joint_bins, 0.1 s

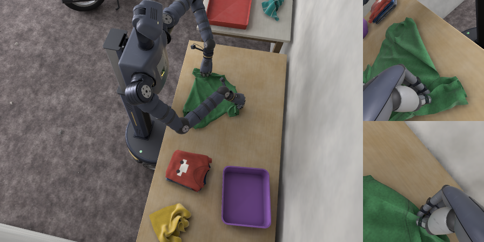R joints 36 3 -57 80 9 -65 36, 559 80 797, 5 2 -100, 92 38 5, 0, tips 14 40 125, 19 54 126, 2 49 126, -13 47 122, -27 49 109. L joints 68 76 -110 123 85 -38 -50, 304 256 802, 0 14 -99, -1 99 14, 0, tips 16 -41 125, 20 -55 127, 6 -50 127, -13 -47 122, -28 -49 109. Torso joints 718. Base. Camera 469 -887 2382, -13 43 -89, 97 24 -2

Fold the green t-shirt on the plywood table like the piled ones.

128 128 128 129 128 126 128 0 128 128 128 128 128 128 128 128 128 128 128 128 128 128 128 129 129 128 129 128 127 128 0 128 128 128 128 128 128 128 128 128 128 128 128 128 128 128 128 128 128 128
